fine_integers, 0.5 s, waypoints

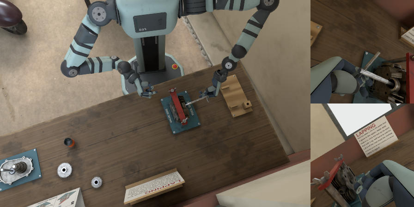R 378 -13 101, 28 94 -17, 96 -29 -1, 0, tips 17 37 67, 15 40 104, 5 37 62, -8 34 55. L 433 202 117, 18 -94 -29, -58 -34 74, 0, tips 12 -52 97, 18 -36 103, 4 -24 94, -9 -37 46. Base. Camera 834 -45 1335, -31 2 -95, 13 99 -2
37764,-1339,10086,-15662,-11535,-13057,0,1741,3716,6730,1474,4009,10422,515,3679,6208,-814,3413,5530,43335,20173,11660,18469,-4692,5959,0,1246,-5175,9690,1840,-3572,10275,353,-2425,9450,-858,-3674,4621,0,0,0

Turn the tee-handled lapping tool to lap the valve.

37773,-1413,10072,-15662,-11526,-13058,0,1775,3698,6751,1489,3951,10402,516,3678,6199,-812,3413,5520,43646,20305,13010,17603,6318,-2051,0,1859,-7114,8169,1409,-2119,9404,335,-2339,9375,-853,-3633,4669,1,-4,0
